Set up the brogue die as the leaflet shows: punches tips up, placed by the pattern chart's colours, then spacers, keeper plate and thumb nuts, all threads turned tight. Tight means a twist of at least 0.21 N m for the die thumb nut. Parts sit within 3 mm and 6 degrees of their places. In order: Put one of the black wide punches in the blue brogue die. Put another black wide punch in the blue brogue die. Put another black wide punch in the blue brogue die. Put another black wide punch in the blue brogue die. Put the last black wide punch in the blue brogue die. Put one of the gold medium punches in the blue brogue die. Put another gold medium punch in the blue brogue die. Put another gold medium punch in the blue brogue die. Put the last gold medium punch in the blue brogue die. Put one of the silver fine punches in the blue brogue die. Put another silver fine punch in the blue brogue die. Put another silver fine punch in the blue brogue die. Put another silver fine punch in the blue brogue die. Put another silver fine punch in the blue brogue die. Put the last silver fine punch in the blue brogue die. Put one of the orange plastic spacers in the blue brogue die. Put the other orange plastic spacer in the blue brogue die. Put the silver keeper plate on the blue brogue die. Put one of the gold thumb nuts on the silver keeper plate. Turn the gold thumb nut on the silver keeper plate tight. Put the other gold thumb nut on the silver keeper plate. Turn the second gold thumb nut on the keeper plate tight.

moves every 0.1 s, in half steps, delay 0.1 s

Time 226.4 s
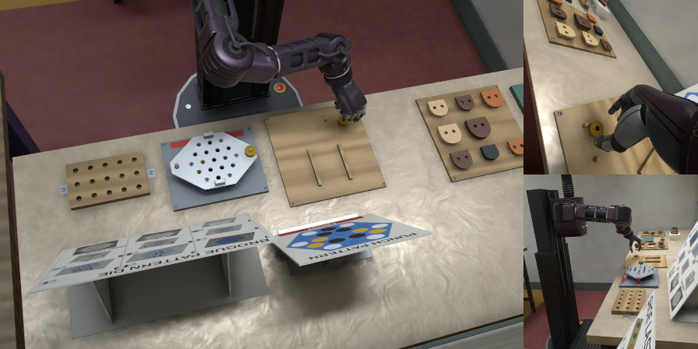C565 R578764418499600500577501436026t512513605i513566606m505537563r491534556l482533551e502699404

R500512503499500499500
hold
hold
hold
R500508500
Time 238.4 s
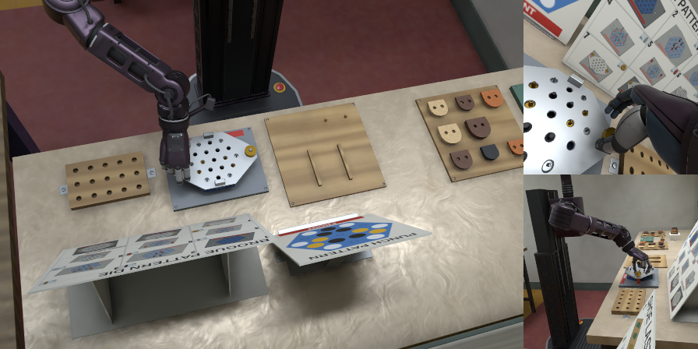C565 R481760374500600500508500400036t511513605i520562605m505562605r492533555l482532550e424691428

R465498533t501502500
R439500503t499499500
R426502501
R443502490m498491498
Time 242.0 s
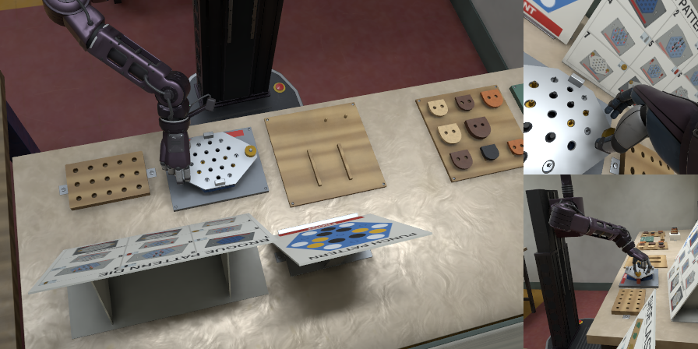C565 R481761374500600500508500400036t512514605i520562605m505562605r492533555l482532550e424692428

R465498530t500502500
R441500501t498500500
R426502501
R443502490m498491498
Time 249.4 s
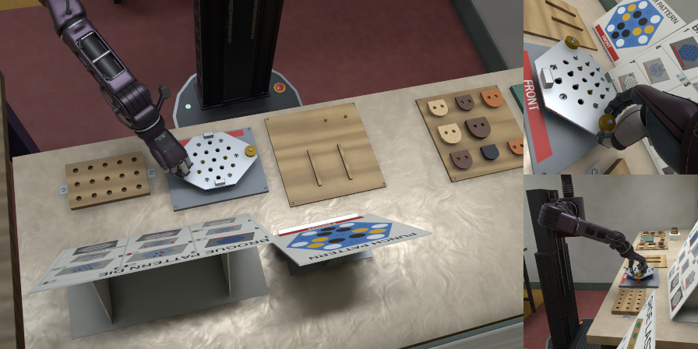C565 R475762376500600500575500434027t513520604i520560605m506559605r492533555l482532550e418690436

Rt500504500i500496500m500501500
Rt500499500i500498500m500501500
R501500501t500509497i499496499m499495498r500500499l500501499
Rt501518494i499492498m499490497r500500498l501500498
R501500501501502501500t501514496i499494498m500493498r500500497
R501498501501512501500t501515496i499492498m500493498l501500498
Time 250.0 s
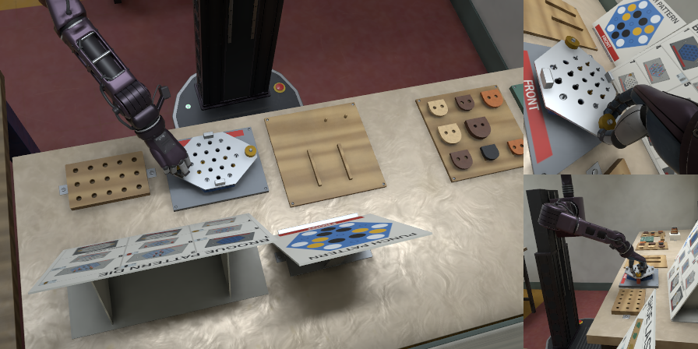C565 R475762376500600500575500433021t513523604i520557605m505557605r492533554l482533549e418690436

R501498501500524500500t501516495m500492498r500500498l501500498
R501500501500530500500t501517495i499491498r500500498
R501500501500530500500m500491497r500500498l500500498
R500500500499530501500t503517495r500500498l500500498
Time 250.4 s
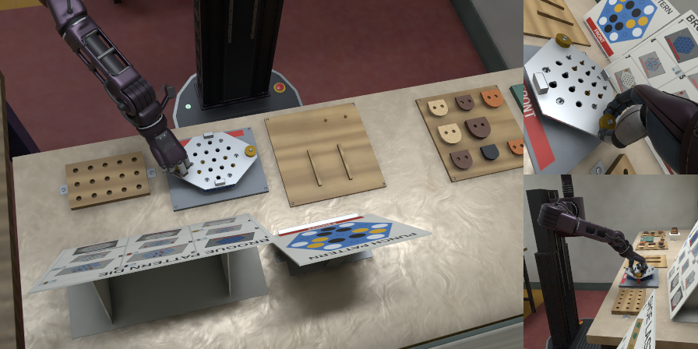C565 R476762376500600500565500424020t512524604i520556605m505558605r492533552l483533547e418690437

R500500500499530501500t504518494m499490496r500500498
R500498500500532500500t505518494r500500498l500501498
R499498499500532500500t506521493i498491497m499488496r500501498
R499498499500532500500t507523491i498490496m499487495
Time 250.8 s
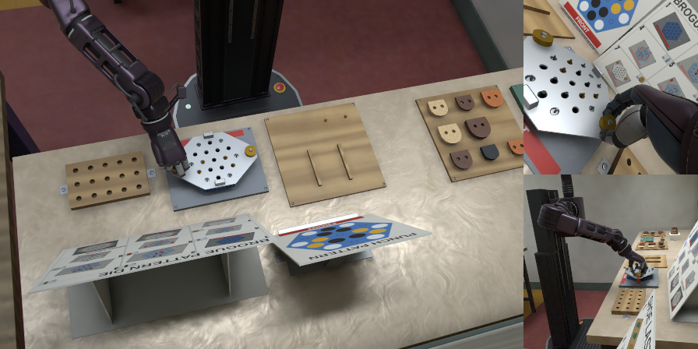C565 R476762376500600500549500413019t510525604i521555605m506558605r492533549l482533545e418691437

R499500499500530500500t508524491m499486495l500501499
R499500499500524500500r499501499
R497498500500516500500t511524490m499486494
R496498499500512500500
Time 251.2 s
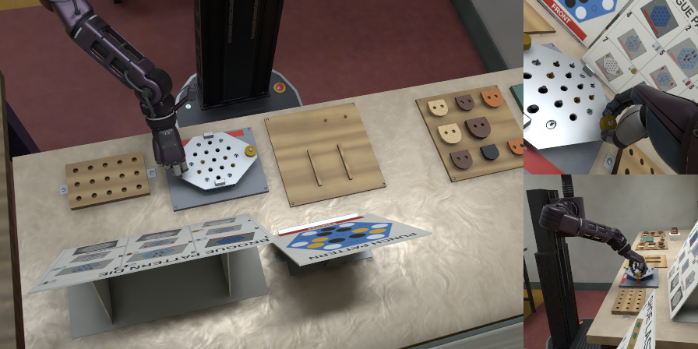C565 R476762376500600500532500405018t508525604i521553604m506558605r492534548l482534543e419691436

R496498499499512501500
R497498500500512503500
R496498499501512501500t512524490i497491497m498485494r500501499l500501500
R496498499500512500500
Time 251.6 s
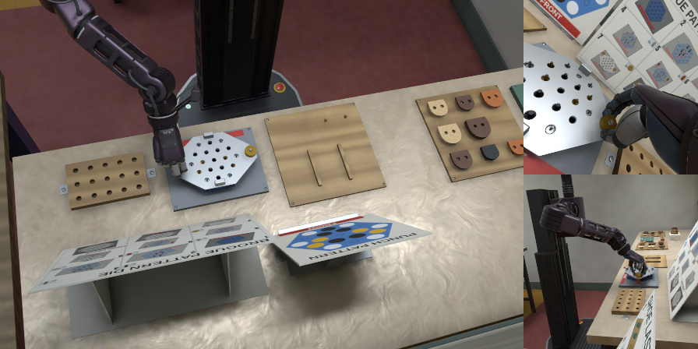C565 R476762376500600500525500403018t509526603i521554604m507558605r491535547l482535543e419692435

R496498499500514500500
R501500501500496500500
hold
hold
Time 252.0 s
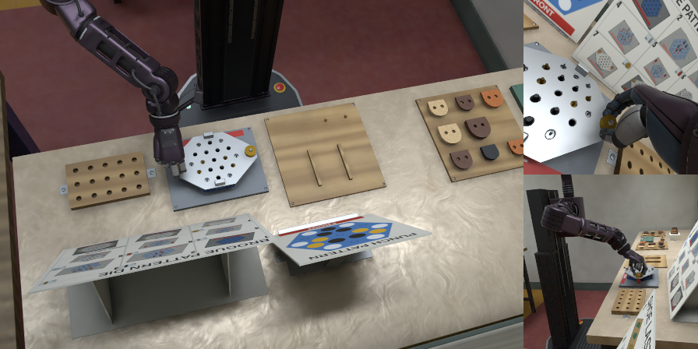C565 R476762376501600500521500402018t511525604i520554604m506558605r491535547l482535543e419692435

Rt511524490r500501500
hold
Rt506512496i499495498m499492497
Rt499500500i501500500m500499500r500499500
Rt499498500i500502500m500502500
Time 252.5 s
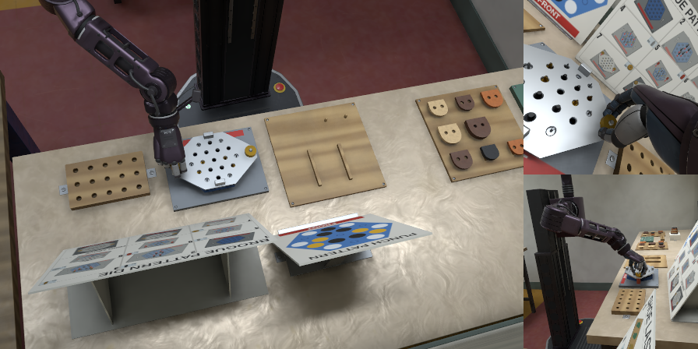C565 R476762376501600500524500403019t513525604i520554604m506558605r491536547l482536543e419692435

Rt499496500i500504500m500504500
Rt500491500i500509501m500508500r500500501l500500501
Rt501490500i500510501r500500502l501498504
Rt501493501i499507501m500502500r500499505l500499503
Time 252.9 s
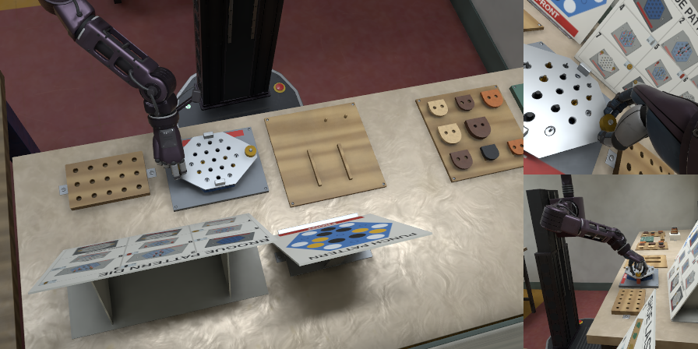C565 R476762376501600500523500403031t511519604i521560605m506564605r492535548l482535543e419692435

Ri499502500r500499504l501498504
R501492501t501500500l500500503
R501480501r500500502l500500501
R501460501500498500500l500500501
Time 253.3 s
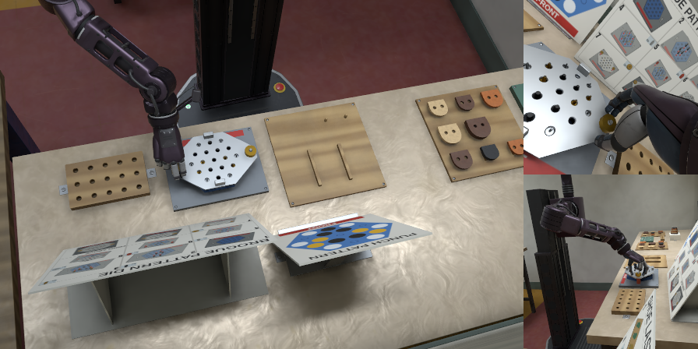C565 R476761376501600500523500403038t512514604i520565605m506565605r492534552l482534548e419692435

R503440503500492500500r500500502l500500501
R506426508501486501500t500490500i500510500m500509500
R512416522500478503500r500500502l500500501
R519420535499474501500
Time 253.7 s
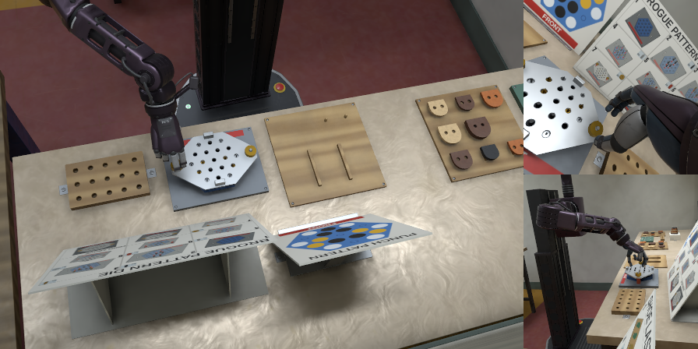C565 R477749377500600500530500404046t513510604i520569606m506569605r492534554l482534549e417689438

R522432543500472500500
R522446543501474501500
R522458541501480501500
R519468532500488500500
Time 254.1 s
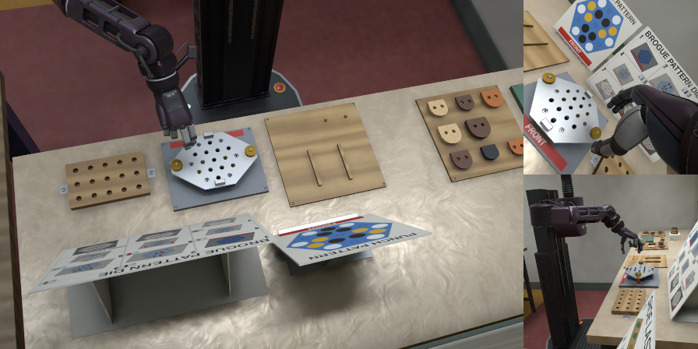C565 R480736385499600500546500411057t513505604i520574605m506574605r492534555l482534549e414688443

R515478525
R510486515
R506494508
hold
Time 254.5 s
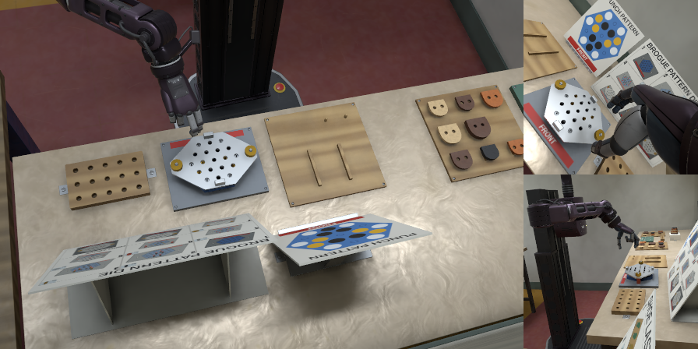C565 R483732390499600499549500413057t513504604i520574605m506574605r492534555l482534549e413688445

hold
hold
hold
hold
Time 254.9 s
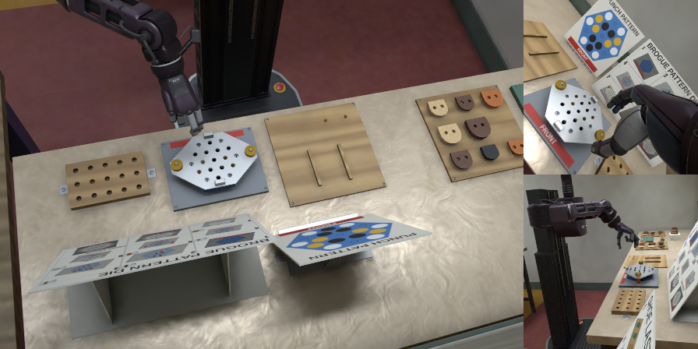C565 R483732390500600500549500413057t513504604i520574605m506574605r492534555l482534549e413688445

R503498500
hold
hold
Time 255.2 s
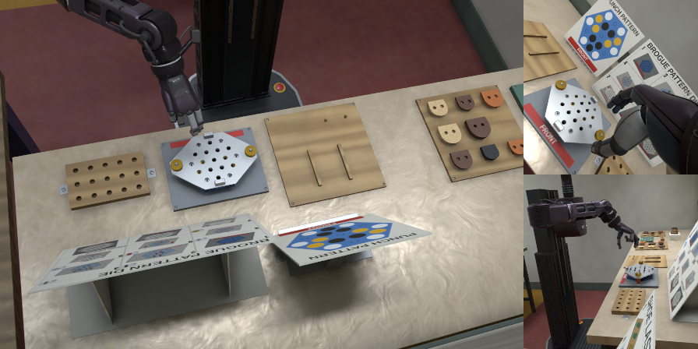C565 R483732390500600500549500413057t513504604i520574605m506574605r492534555l482534549e413688445

R503500500
hold
hold
hold
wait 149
done
